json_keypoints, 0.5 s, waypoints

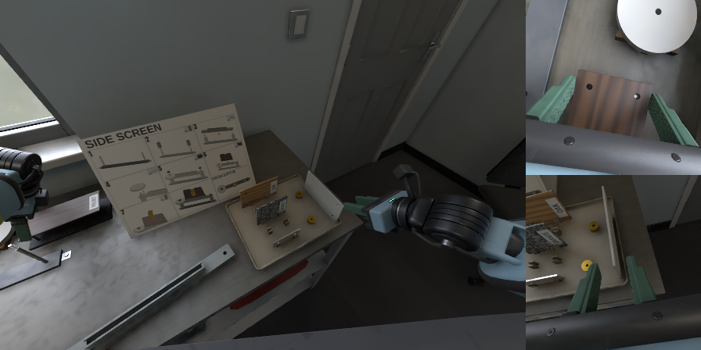R 461 -270 133, 67 31 -67, 42 -91 0, 32. L 514 640 57, -21 41 -89, 90 44 -1, 89. Base. Head -4 47. Camera 182 -6 558, 68 -5 -73, -7 -100 0
{"right": {"points": [380.7, -306.3, 213.8, 450.5, -245.7, 132.9, 472.3, -293.4, 133.1]}, "left": {"points": [539.7, 590.5, 163.5, 563.3, 663.8, 56.4, 465.1, 615.4, 57.6]}, "base": [0.0, 0.0, 0.000], "head": [-0.075, 0.814]}

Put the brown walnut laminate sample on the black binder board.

{"right": {"points": [380.7, -306.4, 213.8, 450.5, -245.8, 132.8, 472.3, -293.5, 133.0]}, "left": {"points": [539.4, 590.2, 151.6, 557.1, 660.4, 44.5, 470.9, 618.0, 45.6]}, "base": [-0.2, 0.0, 0.000]}
